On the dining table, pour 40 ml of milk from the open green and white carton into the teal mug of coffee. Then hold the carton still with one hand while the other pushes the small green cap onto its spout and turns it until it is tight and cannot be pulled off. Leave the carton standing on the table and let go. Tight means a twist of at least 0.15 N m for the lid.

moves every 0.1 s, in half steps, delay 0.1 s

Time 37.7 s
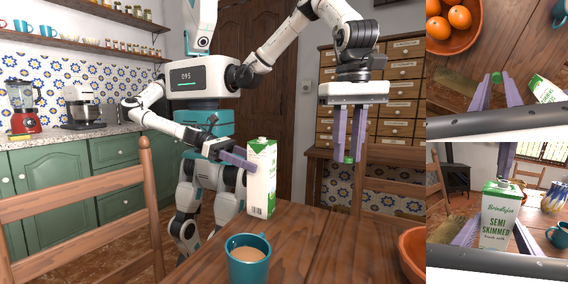C511 R536548403579526445443500418067e418507471 L577533373500600499400500492026e580425436

L431434548503418501500e503474557
L421450555503418501500e502480549
R499500498 L413468560503416501500e504486541
L411484564501416502500e504492531
L414502562501416502500e507500517
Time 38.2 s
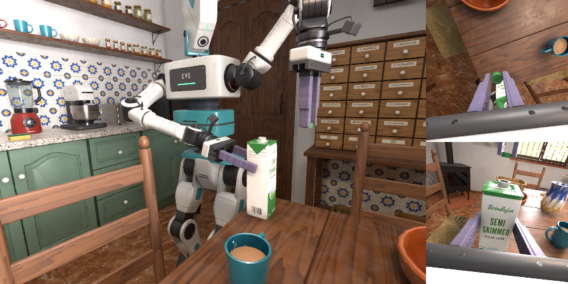C511 R536548403580526445443500418067e418507472 L558517387500600500434500425026e579417451

L419514556501420502500e508506502
L431524545501428502500e505508489
L446528535501442502500e502506482
L464526522501460502500e502506482
L482520513501476502500e503506486
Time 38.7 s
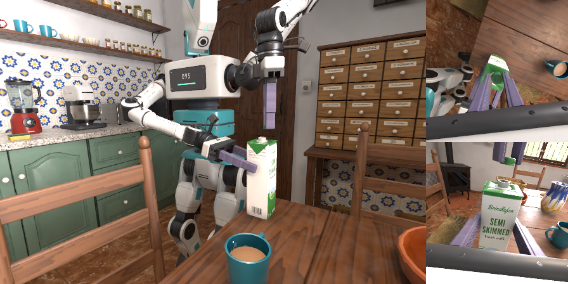C511 R536548403580526445443500418067e418507471 L538520401500600500497500400026e580417451

L492512506501488502500e503504493
Le502502499
hold
hold
L500502500e506504498
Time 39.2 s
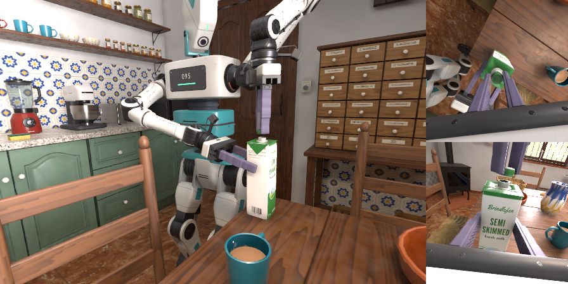C511 R536548402580526445443500418067e418507471 L536523402500600501509501400026e580418450

L502506499e513510494
L502510499e513512491
L501512502e513514491
L501514502e515516490
L500516500e514516488
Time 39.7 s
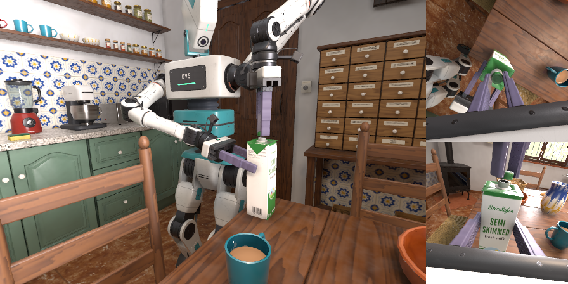C511 R536548402580526445443500418067e418507471 L536525402500600501509501400026e582420448

L500514500e512516489
L500510500e512514492
Le508508494
L501508497
hold
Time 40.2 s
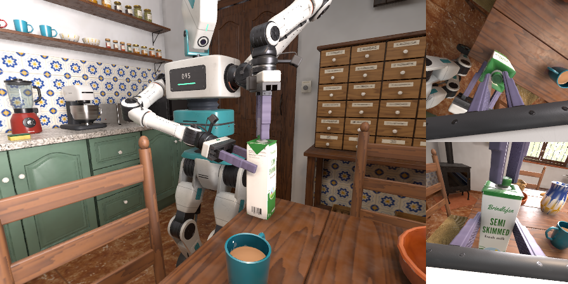C511 R536548402580526445443500418067e418507472 L536527402500600500509501400026e586424446

hold
L502506499500520500500
L502506499500544500500
L502506499500568500500
L502506499500586500500
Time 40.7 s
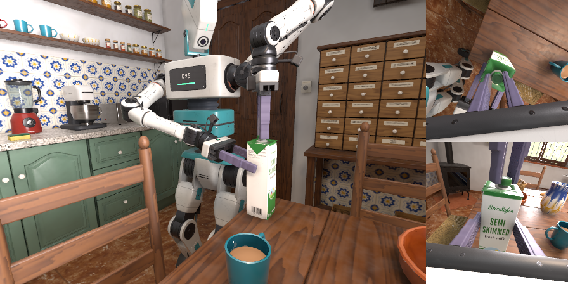C511 R536548402579526445443500418067e418507472 L536527402500600501493501400026e587426445

L501506497500596500500
L502506496500598500500
L502506496500596500500
L503506498499596498500
L502504499499598498500
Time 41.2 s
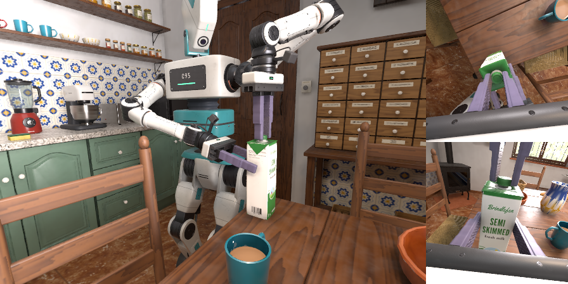C511 R536548402579526445443500418067e418507471 L536527402500600501420501439026e594435442

L502504496499598498500
L502504496500598500500
L503504498499596498500
L503504498499596498500
L502504496499598498500
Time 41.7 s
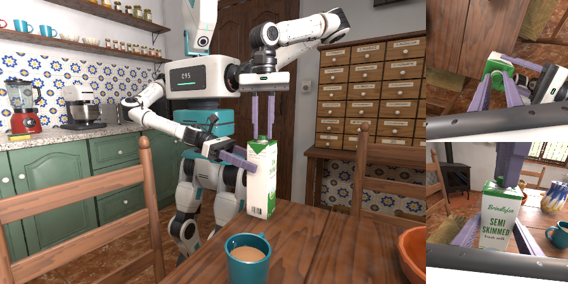C511 R536548402579526445443500418067e418507471 L536527402500600500403500525026e599444440

L502504496499598498500
L502504496499598498500
L502504496499598498500
L502504496499596498500
L502504496499596498500
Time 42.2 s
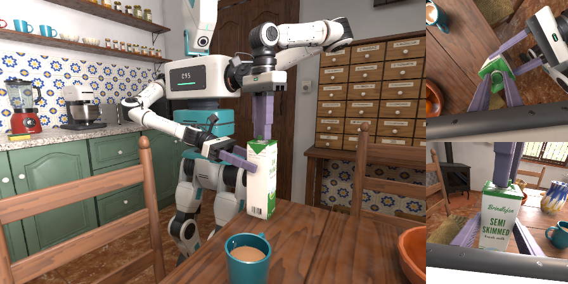C511 R536548402579526445443500418067e418507471 L536527402500600500460500592026e601452438

L502504496499598498500
L502504496497598499500
L502504496497598499500
L501504497496598498500
L501504497497596499500
